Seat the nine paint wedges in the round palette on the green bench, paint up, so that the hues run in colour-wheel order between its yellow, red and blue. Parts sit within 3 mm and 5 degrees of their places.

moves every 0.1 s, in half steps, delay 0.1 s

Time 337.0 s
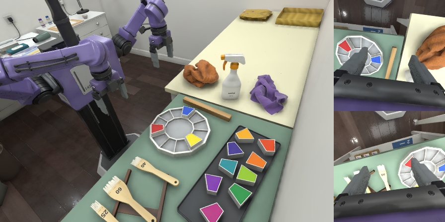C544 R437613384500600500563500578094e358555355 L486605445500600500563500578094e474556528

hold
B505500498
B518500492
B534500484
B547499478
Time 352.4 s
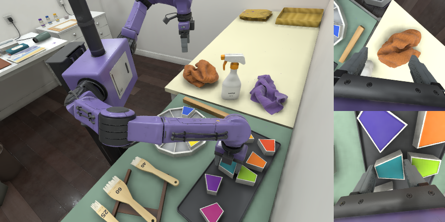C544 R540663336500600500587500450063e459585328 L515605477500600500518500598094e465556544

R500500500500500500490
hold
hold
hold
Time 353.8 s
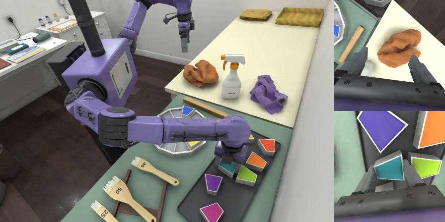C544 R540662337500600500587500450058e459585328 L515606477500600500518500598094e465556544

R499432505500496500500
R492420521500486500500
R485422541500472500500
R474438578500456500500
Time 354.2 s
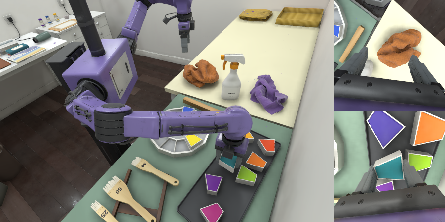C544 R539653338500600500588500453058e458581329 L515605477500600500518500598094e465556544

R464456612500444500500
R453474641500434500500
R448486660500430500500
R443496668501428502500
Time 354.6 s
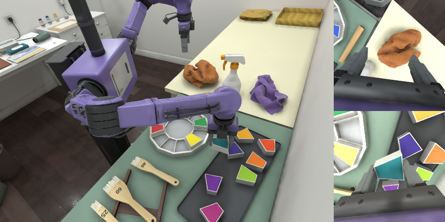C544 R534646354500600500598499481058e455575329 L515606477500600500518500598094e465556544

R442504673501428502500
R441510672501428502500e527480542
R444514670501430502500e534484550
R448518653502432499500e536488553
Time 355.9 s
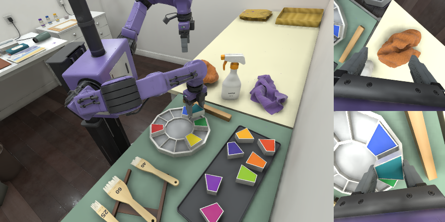C544 R518650402500600501584500554058e464571342 L515605477500600500518500598094e465556544

R500532500
R500546500
R498548501498500501500
R498540501
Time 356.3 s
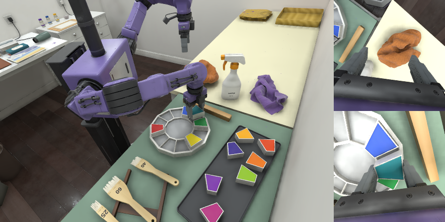C544 R518654402500600500584500554058e465572343 L515605477500600500518500598094e465556544

R498530501
R499520498
R499512498500500500510
R500506500500500500509
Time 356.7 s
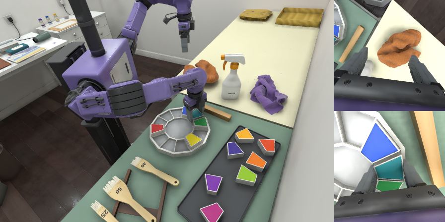C544 R518660402500600500584501554058e467575343 L515606477500600500518500598094e465556544

hold
R500502500
hold
hold
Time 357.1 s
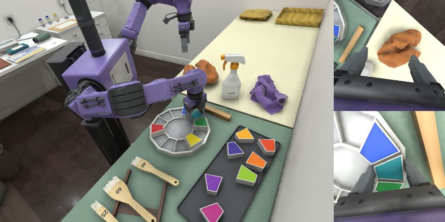C544 R518661402500600500584500554067e467575343 L515606477500600500518500598094e465556544

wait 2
R500488500
R500474500
R500452500
R499438494
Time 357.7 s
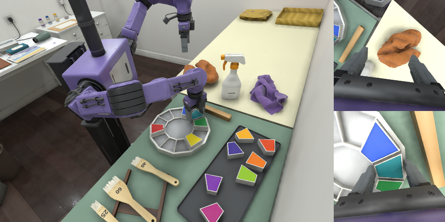C544 R518658402500600500584501554067e466574343 L515606477500600500518500598094e465556544

R499434475
R501440451
R501458414
R501476379500502500500
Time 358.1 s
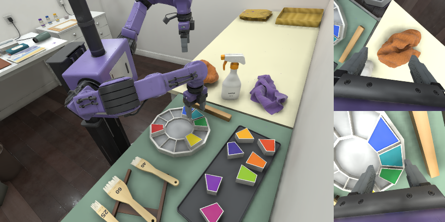C544 R518649398500600500584500554067e463571341 L515606477500600500518500598094e465556544

R500490354
R501496339
R500498333
R500500331500502500500
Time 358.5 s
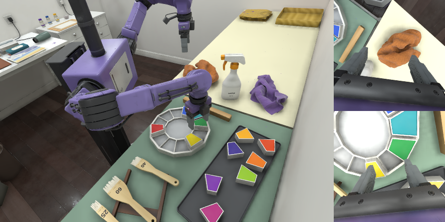C544 R518647377500600500584500554067e454571330 L515605477500600500518500598094e465556544

R500500331
R499502329
R499500329498502501500
R499502329
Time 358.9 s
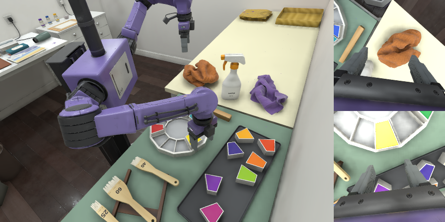C544 R519647351500600501585499553067e443574321 L515605477500600500518500598094e465557544

R501506328
R502512330
R500522331498502501500
R500530333
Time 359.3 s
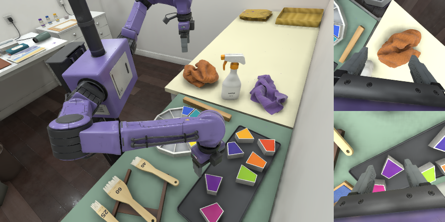C544 R519648325500600501585500552067e437577316 L515605477500600500518500598094e465556544

R501534347
R499536368497502499500
R502530404
R500524437
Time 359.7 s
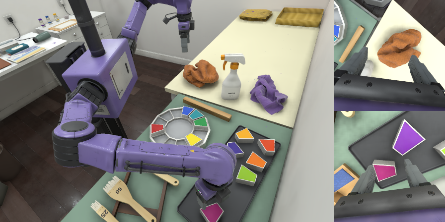C544 R519653303499600501586500552067e437581315 L515605477500600500518500598094e465556544

hold
R501508486
hold
hold
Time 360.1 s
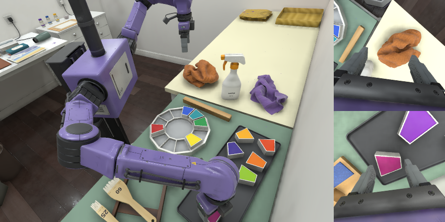C544 R519656297500600500586500551067e439583315 L515605477500600500518500598094e465556544

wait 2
R500512500
R500524500
R500536500
R500538500
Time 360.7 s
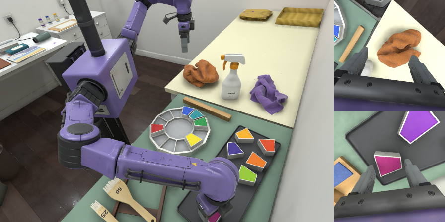C544 R519657297500600500586500551067e439584315 L515605477500600500518500598094e465556544

R500532500
R500522500
R500514500
hold
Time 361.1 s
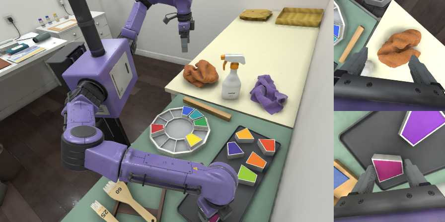C544 R519662297500600500586500551067e440586314 L515605477500600500518500598094e465556544

hold
R500500500502500499486
hold
hold
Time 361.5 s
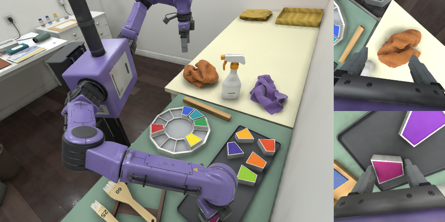C544 R519663297500600500586500551066e440586314 L515605477500600500518500598094e465556544

hold
hold
R500500500500500500494
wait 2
R500488500
R500474500
R498452501
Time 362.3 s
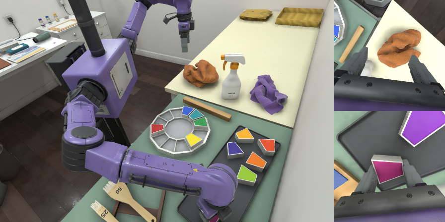C544 R519663297500600500586500551058e440586314 L515605477500600500518500598094e465556544

R499432505500502500500
R492420521500508500500
R483418542500516500500
R467432578500526500500
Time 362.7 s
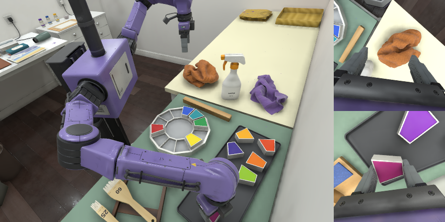C544 R519653298501600500587499550058e437582314 L515605477500600500518500598094e465556544

R451450610500534500500
R440470639500540500500
R433484658501544502500
R429492667501544502500
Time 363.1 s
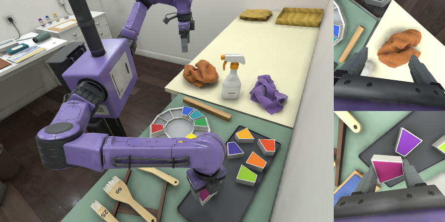C544 R512646314501600500594499534058e427579312 L515605477500600500518500598094e465556544

R426496671501544502500
R427498672501544502500
R426498674500544500500
R425500672502544499500
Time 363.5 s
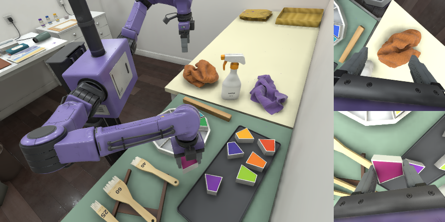C544 R502645336500600499599500514058e423579311 L515605477500600500518500598094e465556544

R425500672502544499500
R425504672503544501500
R425508672503544501500
R425514672503544501500
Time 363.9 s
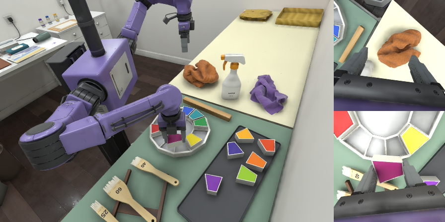C544 R490645365501600499599499488058e427575313 L515605477500600500518500598094e465556544

R427520668503544501500
R432522653503542501500
R441524632503540501500
R454522596503532501500
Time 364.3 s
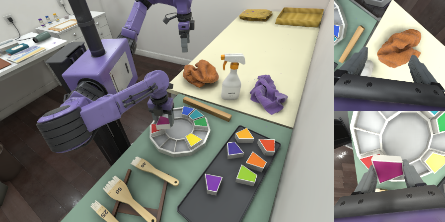C544 R481647387501600499595499468058e437571319 L515605477500600500518500598094e465556544

R470518564503522501500
hold
hold
hold
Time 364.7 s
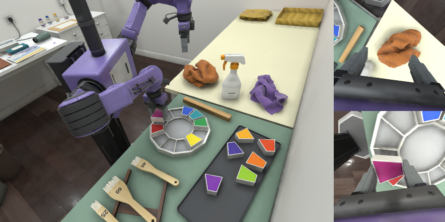C544 R475650400501600499589499455058e446569326 L515606477500600500518500598094e465556544

hold
hold
R499514503
R499532503
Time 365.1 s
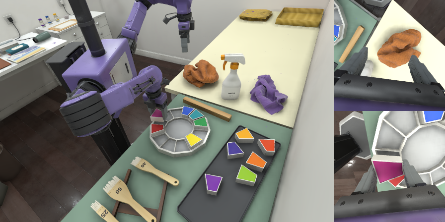C544 R475651400500600500589500455058e446569326 L515605477500600500518500598094e465556544

R498544501501500502500
R498548501
R498540501
R498530501
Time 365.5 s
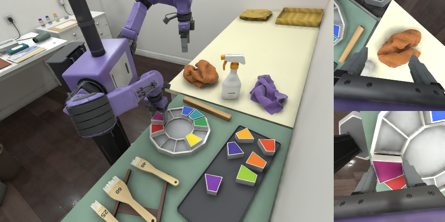C544 R475657400500600500589500455058e449570327 L515606477500600500518500598094e465556544

R498520501
R500512500500500500510
R500506500500500500509
hold
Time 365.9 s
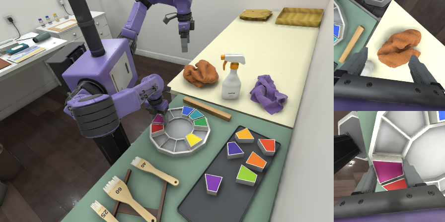C544 R475661400500600500589500455058e451572327 L515605477500600500518500598094e465556544

hold
hold
hold
hold
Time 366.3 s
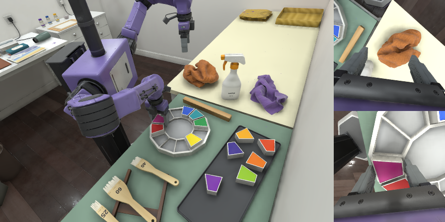C544 R475661400500600500589500455067e451572327 L515606477500600500518500598094e465556544

hold
R500488500
R500474500
R502454499
R504438495500504500500
R513434479500516500500
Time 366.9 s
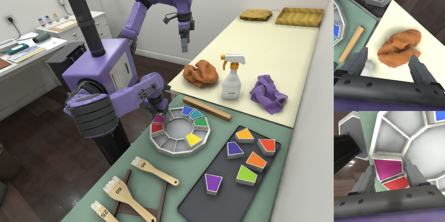C544 R475657400500600500589500455067e448570326 L515606477500600500518500598094e465556544

R526440457500530500500
R543460424500544500500
R561478395500556500500
R574490373500562500500
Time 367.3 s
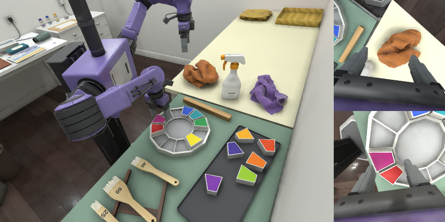C544 R478648395500600500583500444067e442570323 L515606477500600500518500598094e465556544

R582496359498564501500
R586500354498566501500
R587500352498566501500
R586502350498566501500
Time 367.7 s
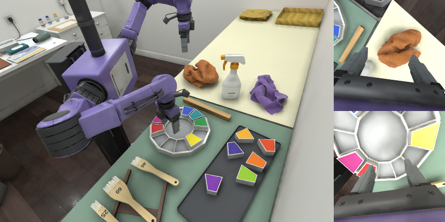C544 R490647376500600501561501420067e433574316 L515605477500600500518500598094e465556544

R588502349497566499500
R588506349497566499500
R588512349497566499500
R588522349497566499500
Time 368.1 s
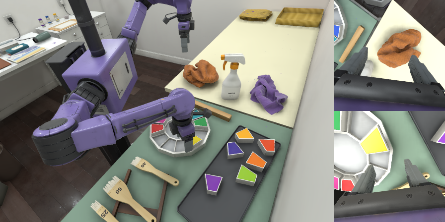C544 R503647353500600501530501405067e431577314 L515605477500600500518500598094e465556544

R585530353497566499500
R579534366497564499500
R568536383497560499500
R551532417497548499500
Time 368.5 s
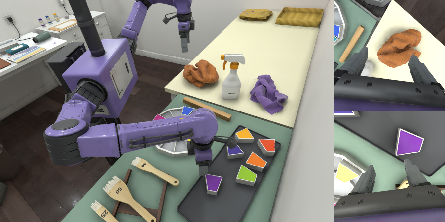C544 R516651331499600501495501400067e436580315 L515605477500600500518500598094e465556544

R533526446497534499500
hold
hold
hold
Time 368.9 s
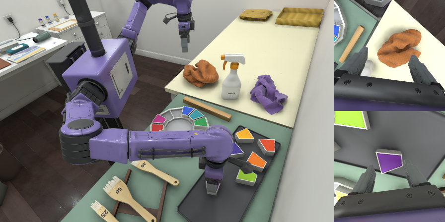C544 R523655320499600501474500404067e441582316 L515605477500600500518500598094e465556544

R501502497499502498500
hold
hold
hold
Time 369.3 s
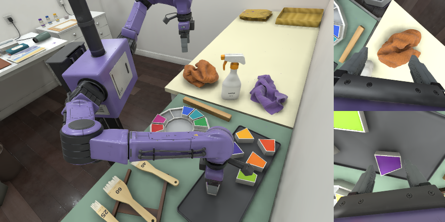C544 R523656320500600500472500404067e441582316 L515605477500600500518500598094e465556544

R500512500
R500524500
R500536500
R500538500
R500532500
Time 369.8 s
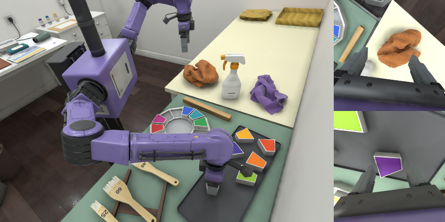C544 R523659320500600500472500404067e442584316 L515605477500600500518500598094e465556544

R500524500
hold
hold
hold
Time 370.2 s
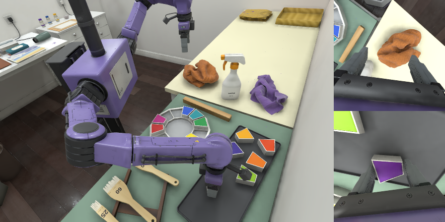C544 R523663320500600500472500404067e442585316 L515605477500600500518500598094e465556544

R500500500500500500486
hold
hold
hold
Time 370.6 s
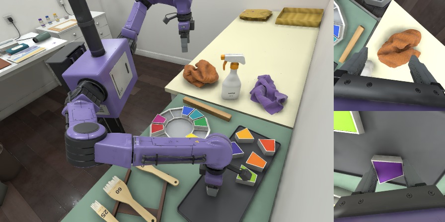C544 R523663320500600500472500404058e442585316 L515605477500600500518500598094e465556544

R498500501500500500494
hold
hold
R500500500
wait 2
R500488500
R500474500
R501450502
R499432505500498500500
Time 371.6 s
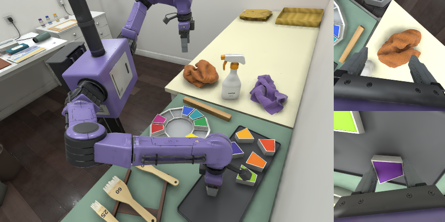C544 R523662320500600500472500404058e442584316 L515606477500600500518500598094e465556544

R492420521500492500500
R480418542500484500500
R467432578500474500500
R451450610500468500500
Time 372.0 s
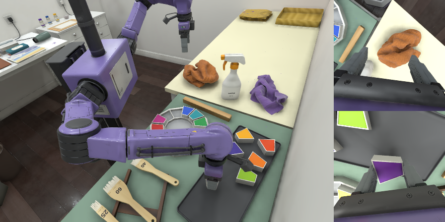C544 R522651322500600500476500403058e440580316 L515605477500600500518500598094e465556544

R439470638500462500500
R432484656500460500500
R428494665501458502500
R425498669501458502500
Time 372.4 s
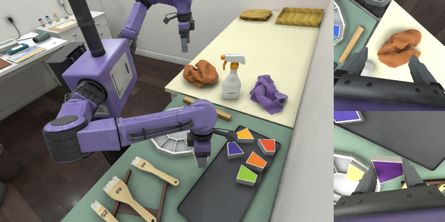C544 R513645344501600500496500400058e435576316 L515605477500600500518500598094e465556544

R425500669501458502500
R424500670501458502500
R424502670501458502500
R424508670501458502500
